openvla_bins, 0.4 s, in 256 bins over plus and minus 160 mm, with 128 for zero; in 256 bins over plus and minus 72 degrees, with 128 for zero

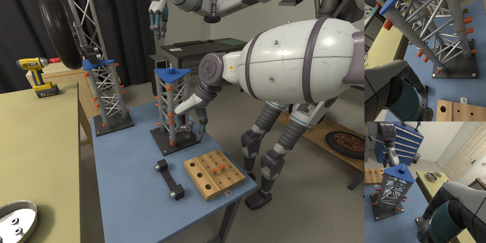R -107 -435 838, 1 81 59, -40 55 -74, 11, tips 22 36 153, 23 81 155, 8 54 92. L 39 47 607, 15 90 41, 88 6 -47, 12, tips 21 -35 153, 23 -81 155, 9 -55 93. Base. Camera 1283, -1 -80 -60

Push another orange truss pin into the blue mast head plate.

128 128 128 128 128 128 25 128 128 128 128 128 128 128 128 128 152 154 127 113 130 153 25 128 128 128 128 128 128 128 128 128 128 128 128
